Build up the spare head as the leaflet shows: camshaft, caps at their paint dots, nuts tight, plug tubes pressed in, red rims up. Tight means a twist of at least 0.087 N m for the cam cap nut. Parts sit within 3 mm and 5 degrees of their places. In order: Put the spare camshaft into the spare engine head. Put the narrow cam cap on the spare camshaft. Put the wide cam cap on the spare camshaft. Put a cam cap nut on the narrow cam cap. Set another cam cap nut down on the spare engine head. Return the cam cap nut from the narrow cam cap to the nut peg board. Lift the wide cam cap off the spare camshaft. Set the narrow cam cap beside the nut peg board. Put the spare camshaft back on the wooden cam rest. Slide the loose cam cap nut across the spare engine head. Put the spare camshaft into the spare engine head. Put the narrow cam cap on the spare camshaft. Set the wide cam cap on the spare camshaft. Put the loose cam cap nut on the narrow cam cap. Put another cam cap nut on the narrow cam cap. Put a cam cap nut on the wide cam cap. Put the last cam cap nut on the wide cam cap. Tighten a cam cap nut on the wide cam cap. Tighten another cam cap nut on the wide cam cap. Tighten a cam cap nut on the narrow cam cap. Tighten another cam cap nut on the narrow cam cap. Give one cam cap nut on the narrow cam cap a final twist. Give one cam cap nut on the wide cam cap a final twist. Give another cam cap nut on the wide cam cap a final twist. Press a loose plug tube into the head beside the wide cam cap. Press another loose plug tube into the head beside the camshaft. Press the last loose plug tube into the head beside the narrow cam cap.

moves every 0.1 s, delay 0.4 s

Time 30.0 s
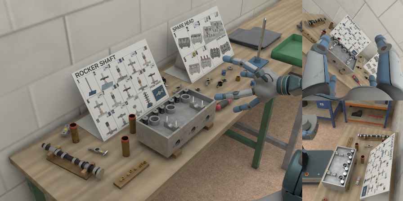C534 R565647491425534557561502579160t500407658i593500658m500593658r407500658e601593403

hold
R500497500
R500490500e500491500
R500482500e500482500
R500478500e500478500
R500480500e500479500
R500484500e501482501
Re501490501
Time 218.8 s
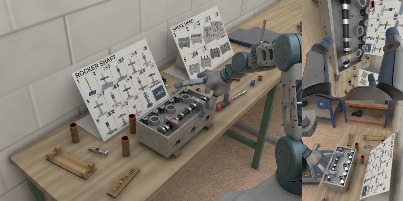C534 R546682529454577543504453588160t500409658i620500642m500591658r380500641e590593443

R504461500497503501500t500510499m500489500
R509454500494507502500t500510500m500489500
R516453501490512503500t500511500m500488500
R522455500486517505500t500511500m500489500
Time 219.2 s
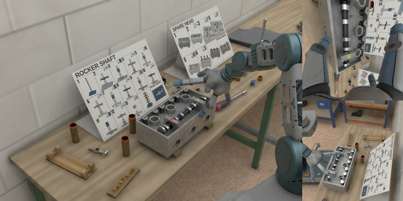C534 R546678529454577543504453588150t500416658i625500638m500584658r376500638e591591441

R526460501484521506500t500511500m500489500
R528466501483524505500t500511500m500489500e505503507
R525471500481525503500t500511500m500489500
R517476499481524500500t500511500m500489500
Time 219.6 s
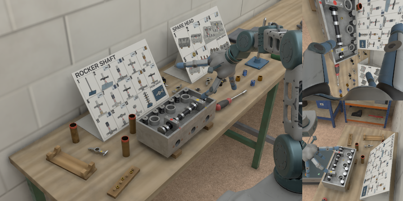C534 R552657529457581540522466592121t500430658i625500637m500570658r376500638e592587436

R496485498481520495500t500512500m500488500
R477494495481515490500t500512497m500488499
R463506492484509488500t500512486m500488490
R455517490488505489500t500512479m500488481e472507515
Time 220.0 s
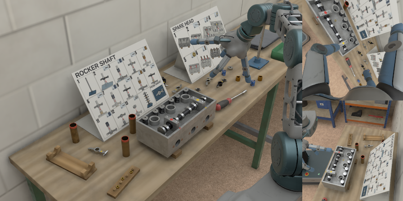C534 R562645529465588533551488585098t500442658i625500638m500559658r376500638e592589441

R454522487491502492500t500512475m500487472
R455523487493501493500t500511482m500488478
R455525488495501494500t500510490m500489486
R455527488496500495500t500509497m500490495
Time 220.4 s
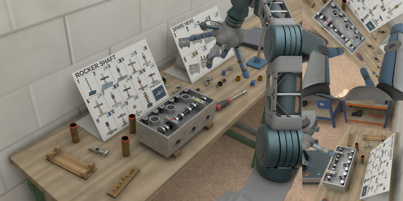C534 R550646525485598515566499575063t500460645i625500638m500542650r376500638e580591450

R458528488496499496500t500508499m500489498
R460531489496500496500m500494500
R463535490497500496500t500505500m500495500
R469539491498500497500t500501500i499500501m500499499
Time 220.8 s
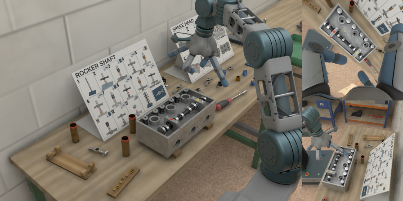C534 R531657519494600506567500574036t500473628i625500638m500528628r376500638e569596452

R479544494499500498500t500503498i496500503m500496497r502500502
R489547497499500499500t500501499i499500501m500498498r501500500e491516506
R496547498t500503498i496500503m500496497r503500502e496517506
R500543499t500503498i493500505m500494497r506500505e498514505
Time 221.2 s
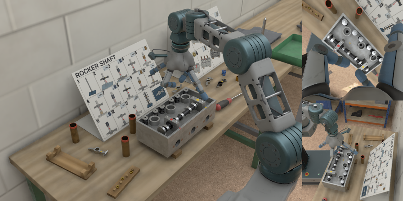C534 R516671514499600501567500574022t500480627i625500638m500521628r376500638e558601454

R500533500t500500501i501500499m500500501r499500499e499509503
R500523500i504500496m500502503r497500498e499508503
R501511500i505500496
Rt500499501i503500498
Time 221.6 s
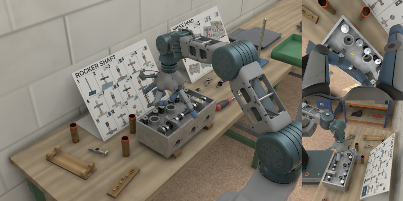C534 R513691513501600499567500574016t500482625i620500641m500517624r379500640e554607457

hold
hold
R500506500500499500500
R500512500500497500500
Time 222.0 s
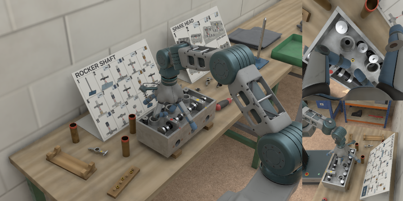C534 R513697513500600500567500574018t500481627i623500638m500519627r376500638e554610458

R500514500
R500511500
R500509500
R500509500
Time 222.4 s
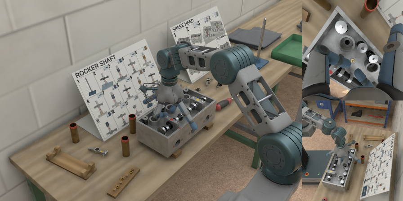C534 R513699513500600500566500575019t500481627i624500638m500519627r376500638e554610459

hold
hold
hold
Rt500505500m500495500
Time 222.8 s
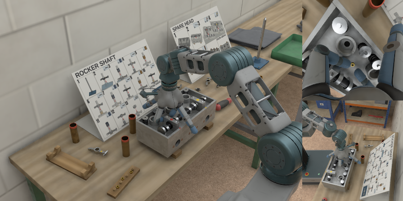C534 R513704513500600500565500576019t500481627i624500638m500519627r376500638e553612459

hold
Rt500505500
Rt500505500m500495500
Rt500505500m500495500
Rt500505500m500495500
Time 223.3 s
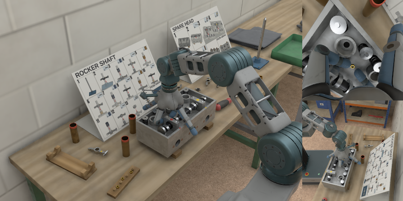C534 R513705513500600500565500576015t500483627i624500638m500517627r376500638e553612459

Rt500505500m500495500
Rt500501499m500499499
Rt500501497i496500503m500497496r504500503
Ri493500506r507500506
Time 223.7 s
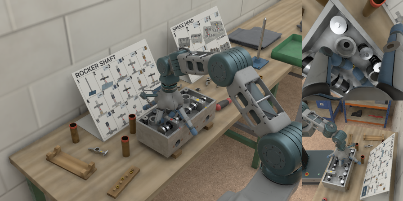C534 R513705513500600500565500576003t500489628i624500638m500511628r376500638e553612459

R500498500t500503498m500496497
R500495500i493500505r507500505
R500493500i493500505r507500505
R500493500t500502498i493500505r507500505
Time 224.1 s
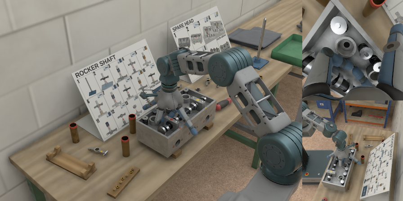C534 R513705513500600500565500576002t500490627i622500640m500511627r378500640e553612459

R500495500i493500505r507500505
Ri493500505r507500505
Ri493500504r507500504
hold
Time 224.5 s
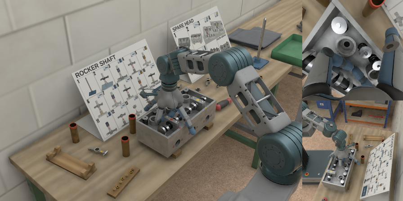C534 R513703513500600500565500576002t500490628i614500646m500511628r386500646e553611459

R500499500r505500503
R499490500i498500501r505500503
R499480499r505500503
R499470496t500502499
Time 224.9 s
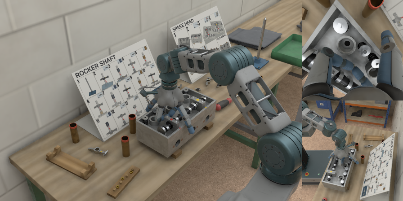C534 R513702513500600500565500576002t500490627i606500652m500511628r392500650e553611459

R498466491t500501499i502500499m500497497r499500499
R495475482i505500497r496500497e505487484
R493489475500500500500i506500497r494500497e504493483
R495501481i505500497r495500497e502495488
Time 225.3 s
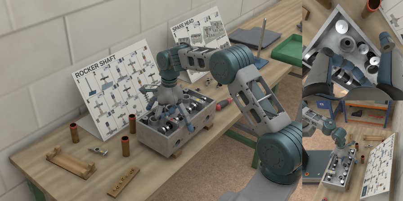C534 R513696513500600500565500576002t500490627i603500653m500511628r396500653e554607457

R498507490e500500496
Ri502500498m500498498r498500499e500501499
hold
R499500500
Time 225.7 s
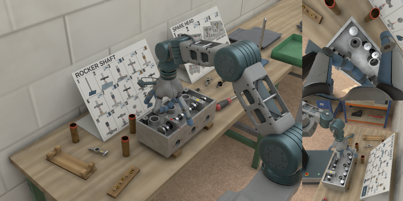C534 R511687505500600501565500576002t500490628i608500650m500511627r392500650e556603451

hold
R500501500
R500502500
R500504500
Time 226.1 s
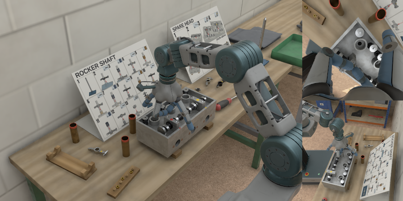C534 R511689503500600500565500576002t500490628i610500648m500511627r389500649e556603451

R500505500
R500504500
R500503500
R500503500
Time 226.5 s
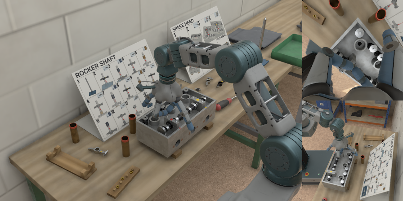C534 R511690504500600500565500576002t500490628i611500648m500511627r389500649e556604451

R500503500
R500503500
hold
R500500500r499500499
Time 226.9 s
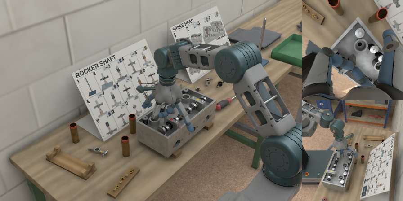C534 R511692504500600500565500576002t500490628i611500648m500511627r389500649e555604451

Ri500500501
Ri499500501r501500500
Rr502500501
hold
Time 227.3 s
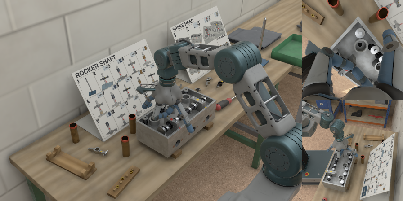C534 R511692504500600500565500576002t500490627i611500648m500511627r389500648e555604451

hold
Rm500498499
Rt500501500m500499500
Rt500498500m500502500r499500500
Rt500496500m500504500
R500500500t500492500i503500498m500507500r497500498
Ri508500494r493500494
Ri510500493r491500493
Rt500499500i509500493r490500492
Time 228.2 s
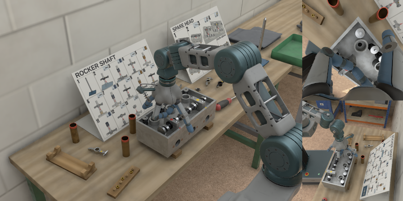C534 R511692504500600500565500576005t500488627i609500649m500512627r389500649e555604451

Ri507500494r493500494
Ri505500496r495500496
Ri504500497
hold
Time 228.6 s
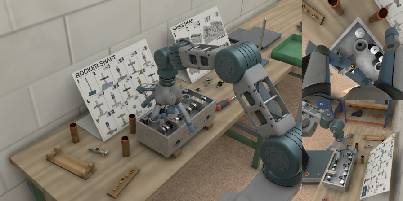C534 R511692504500600500565500576017t500482627i618500643m500518627r381500642e555604451

hold
R498490497501498501500
R494482492504495502500t500499500m500501500
R485486479511488504500
R476495466517479506500
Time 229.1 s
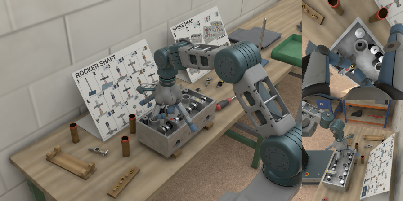C534 R511692504500600500565500576017t500482627i624500638m500518627r376500638e555604451

R470500457519474506500
R467502454517472504500
R465504454513471501500
R465505455508470498500e493498479
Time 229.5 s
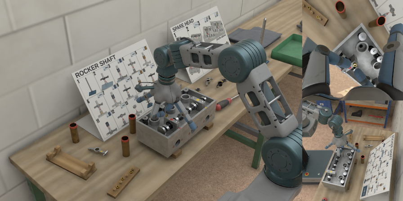C534 R506687498494599510555494583018t500481627i624500638m500519627r376500638e559598440

R465507455504471496500e486503487
R465511455500472493500e479505495
R464516457496472490500e469510503
R466522460493473487500
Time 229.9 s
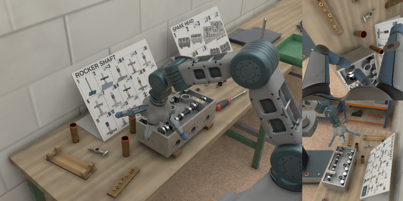C534 R492688478481594527517476596019t500481627i624500638m500519627r376500638e558594426

R468528462490474485500
R471534466488477485500
R479539477490484489500
R489539487494491494500
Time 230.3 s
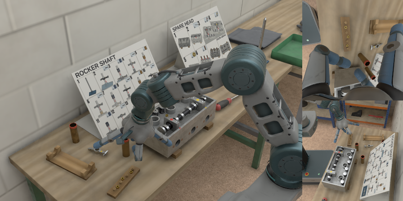C534 R476695457485598516468480593019t500481627i624500638m500519627r376500638e546597426

R497531495
R499522499499499500500
R501511500
hold
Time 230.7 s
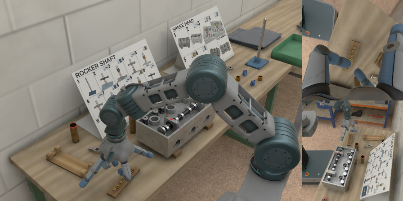C534 R468711445500600501443499582019t500481627i624500638m500519627r376500638e527608431

R501500500
R500500500
R499501500
R500507500
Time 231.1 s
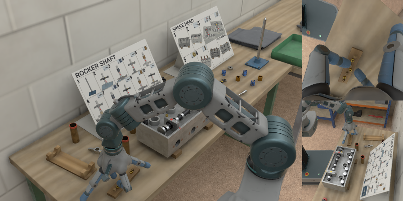C534 R468717445501600500443500582019t500481627i624500638m500519627r376500638e525610432

R500513500500501501500e499509500
R500514501
R500512500
R500510500
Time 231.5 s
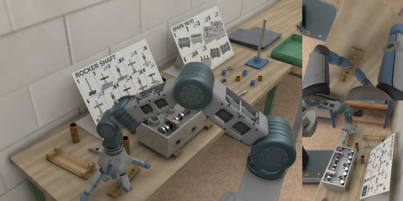C534 R468717445500600500443500582019t500481627i624500638m500519627r376500638e525611432

R500509500
hold
R500502500
Rt500505500m500495500
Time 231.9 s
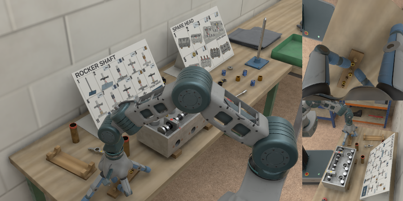C534 R468723445500600500443500582019t500481627i624500638m500519627r376500638e524614432

hold
hold
Rt500504501m500496501
Rt500504501m500496501
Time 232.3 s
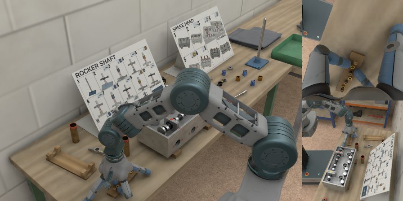C534 R468725445500600500443500582018t500481627i624500638m500519627r376500638e523615432

Rt500504501m500496501
Rt500499500m500500499
Rt500500498i498500502m500498497r502500502
Rt500501498i494500505r506500505
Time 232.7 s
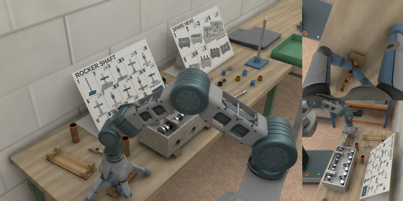C534 R468725445499600500443500582005t500488627i624500638m500512627r376500638e523615432

R500499500i493500506m500497498r507500506
R500487500i493500506m500498499r507500506
R501473501i493500505r507500505
R505458505i493500505r507500505
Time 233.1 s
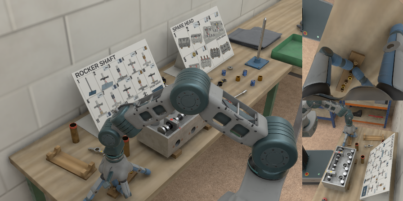C534 R468725445500600500443500582004t500488626i623500639m500512626r377500639e523615432

R511449510500502500500i494500504r506500505
R519449518500503500500i493500505r507500505e530478500
R527454525499504499500i493500505r506500504
R533461531499505499500i494500504r502500501
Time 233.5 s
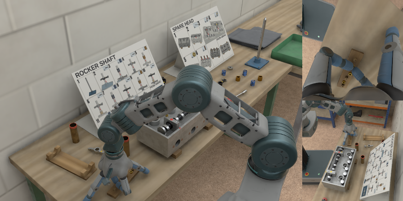C534 R468714446499600500443499582002t500489626i614500646m500511626r386500646e527609432

R536468535500506499500i498500501r501500501
R540475537500506499500m500499500r502500501
R542482539500506499500t500501499i499500500r502500501
R543489541500507500500i498500501r499500499
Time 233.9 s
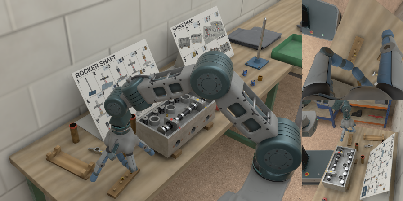C534 R477696454499600500447499585002t500489626i607500651m500511626r392500651e541600433

R543493541500507500500i497500501m500498499r501500500e523501509
R544496541500507499500i497500501r502500501
R544498540500507499500r503500502
R539501538500506500500r504500502
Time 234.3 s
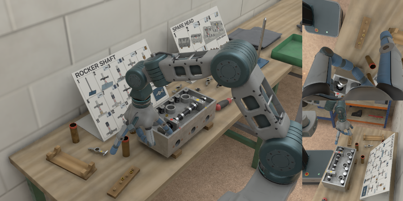C534 R493687471499600500455500589002t500489626i605500652m500511626r394500652e553595436

R534504532500505500500
R521510520r502500501
R509514509
R502510502501501499500
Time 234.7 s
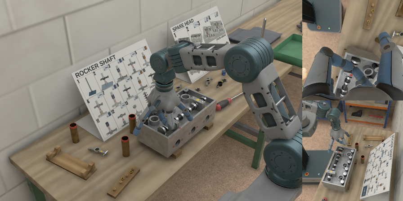C534 R512685489499600499465500594002t500489626i602500653m500511627r395500652e561596442

R500503500
Rt500501500
Rm500498498
hold
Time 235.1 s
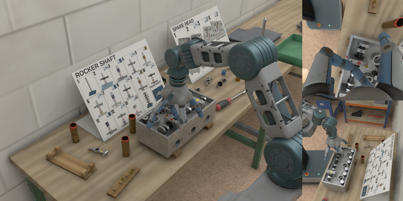C534 R519690496500600499468500595002t500489626i602500653m500511627r398500654e562598445

R500502499t500502499
R500505499
R500505499
R500504500
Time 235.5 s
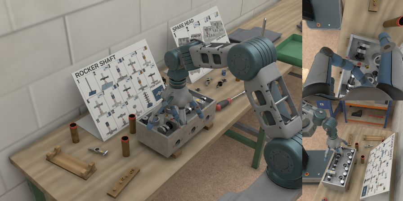C534 R519690496500600500468500595002t500489627i602500653m500510627r398500654e562598445

R500503500
R500503500
R499503500
R499503500
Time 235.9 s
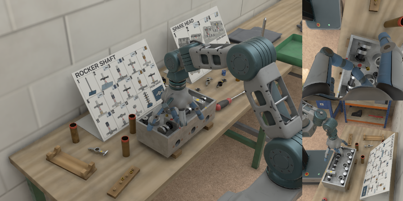C534 R519691496500600500468500595002t500490627i602500653m500511627r398500654e562598445

R500500500
hold
hold
hold
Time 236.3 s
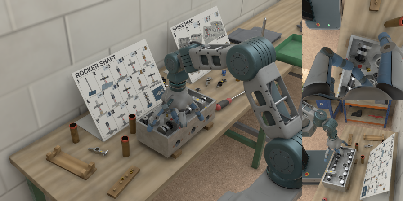C534 R519692496500600500469500595002t500490627i602500653m500511626r398500654e562598445

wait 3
Rt500501499m500499499
Rt500499500m500501500
Rt500497500m500503500
Rt500495500m500505500
Rt500494500i509500495m500506500r491500495
Rt500495501i513500492m500504501r486500491
Ri513500491m500503501r486500490
